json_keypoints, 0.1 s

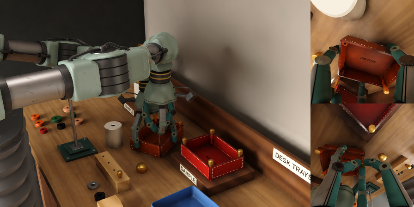R 568 91 94, -5 -1 -100, -92 -38 5, 8, tips 0 -12 146, 10 6 146, -11 6 146. L 563 162 32, -2 -11 -99, 4 99 -12, 121, tips 0 73 147, 54 -31 150, -60 -36 149. Base. Camera 275 -928 686, 24 87 -43, 96 -29 -4
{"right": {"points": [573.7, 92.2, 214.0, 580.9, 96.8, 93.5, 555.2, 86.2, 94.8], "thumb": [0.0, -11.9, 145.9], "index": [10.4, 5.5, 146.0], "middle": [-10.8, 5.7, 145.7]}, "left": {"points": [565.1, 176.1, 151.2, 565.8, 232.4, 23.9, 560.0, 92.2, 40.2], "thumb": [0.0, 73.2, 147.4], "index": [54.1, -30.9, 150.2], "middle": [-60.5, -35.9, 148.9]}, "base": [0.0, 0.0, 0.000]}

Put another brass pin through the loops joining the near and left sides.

{"right": {"points": [574.7, 92.4, 207.4, 578.4, 95.4, 87.1, 560.0, 87.8, 88.0], "thumb": [0.0, 3.9, 137.0], "index": [-9.4, -6.2, 133.0], "middle": [8.1, -6.2, 132.0]}, "left": {"points": [564.7, 177.7, 147.8, 564.8, 224.9, 20.7, 559.4, 99.9, 36.9], "thumb": [-2.0, 45.3, 150.4], "index": [48.1, -24.7, 151.1], "middle": [-36.5, -4.9, 148.9]}, "base": [0.1, -0.2, 0.000]}
